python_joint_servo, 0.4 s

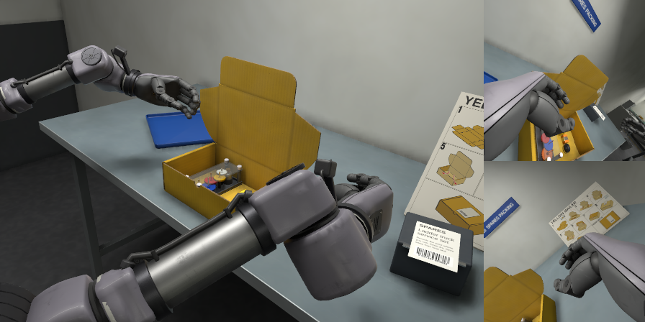R joints 21 17 90 69 -50 33, 647 -214 1009, 23 94 -27, 97 -25 -3, 29, tips 15 25 124, 22 69 125, 5 69 125, -13 69 122, -33 70 110. L joints 2 25 111 69 -45 42, 546 215 1009, 23 -94 -26, -97 -24 3, 29, tips 15 -25 124, 22 -69 125, 5 -69 125, -13 -69 121, -33 -70 109. Torso joints 491. Base. Camera 275 -606 1317, 40 79 -47, 90 -44 4
right.servo_j([0.359, 0.303, 1.564, 1.199, -0.878, 0.577])
right.gripper.move(0.029)
right.move_thumb(0.015, 0.025, 0.124)
right.move_index(0.022, 0.069, 0.125)
right.move_middle(0.005, 0.069, 0.125)
right.move_ring(-0.013, 0.069, 0.122)
right.move_little(-0.033, 0.070, 0.110)
left.servo_j([0.036, 0.433, 1.939, 1.201, -0.780, 0.735])
left.gripper.move(0.029)
left.move_thumb(0.015, -0.025, 0.124)
left.move_index(0.022, -0.069, 0.125)
left.move_middle(0.005, -0.069, 0.125)
left.move_ring(-0.013, -0.069, 0.121)
left.move_little(-0.033, -0.070, 0.109)
torso.move(0.491)
base.move(0.000, 0.000, 0.000)

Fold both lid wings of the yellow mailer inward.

right.servo_j([0.358, 0.303, 1.566, 1.197, -0.878, 0.579])
right.move_index(0.022, 0.070, 0.125)
right.move_little(-0.033, 0.071, 0.110)
left.servo_j([0.036, 0.433, 1.939, 1.203, -0.780, 0.734])
left.move_thumb(0.015, -0.024, 0.124)
left.move_index(0.023, -0.069, 0.125)
base.move(0.032, -0.058, 0.219)
